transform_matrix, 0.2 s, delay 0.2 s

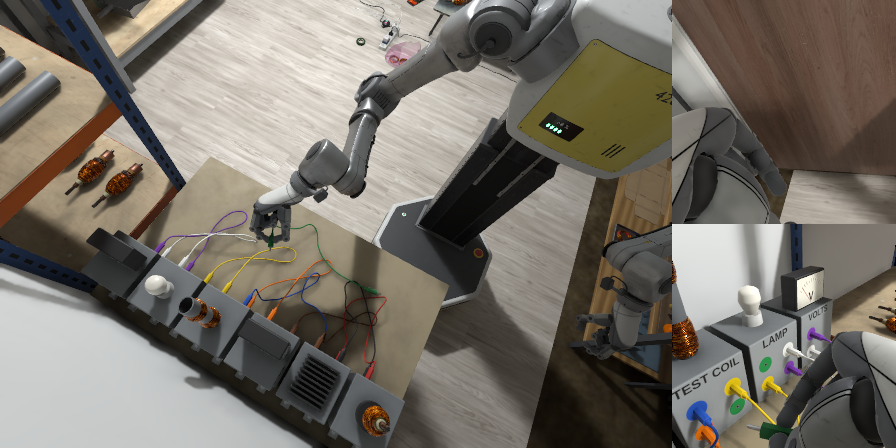R 539 -472 954, 56 24 -79, 44 -90 3, 0, tips 18 39 122, 19 61 123, 7 48 68, -11 47 60. L 328 330 848, 12 -17 -98, -82 -58 0, 13, tips 16 -30 122, 18 -71 124, 7 -47 80, -11 -43 71. Base. Camera 739 -255 1720, -38 -13 -92, -48 87 8
right matrix: 0.704 0.437 0.560 0.539 0.365 -0.899 0.242 -0.472 0.609 0.034 -0.792 0.954; gripper: 0.000; thumb: 0.018 0.039 0.122; index: 0.019 0.061 0.123; middle: 0.007 0.048 0.068; ring: -0.011 0.047 0.060
left matrix: 0.563 -0.818 0.116 0.328 -0.800 -0.575 -0.171 0.330 0.207 0.003 -0.978 0.848; gripper: 0.013; thumb: 0.016 -0.030 0.122; index: 0.018 -0.071 0.124; middle: 0.007 -0.047 0.080; ring: -0.011 -0.043 0.071
base: 0.000 0.000 0.000

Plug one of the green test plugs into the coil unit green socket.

right matrix: 0.781 0.014 0.624 0.567 0.015 -1.000 0.003 -0.511 0.624 0.007 -0.782 0.883; thumb: 0.020 0.061 0.111; index: 0.023 0.041 0.112
left matrix: 0.563 -0.818 0.117 0.328 -0.800 -0.575 -0.172 0.330 0.208 0.003 -0.978 0.848; index: 0.017 -0.072 0.124
